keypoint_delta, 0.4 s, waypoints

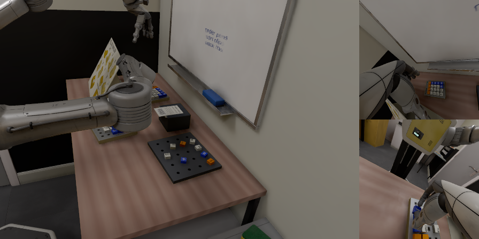R -217 546 836, -3 100 -1, -98 -3 -19, 5, tips 17 35 123, 19 66 124, 7 47 72, -10 44 64. L -141 265 1131, 0 100 0, -38 0 -92, 104, tips 9 10 133, 25 -112 135, 6 -113 135, -11 -113 131. Base. Camera 1379, 4 51 86, 100 -8 0

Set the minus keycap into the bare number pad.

R471512512494499500508499491t500504498i501495498m500500500r500500500 L499500500500500501502500500 B500500500
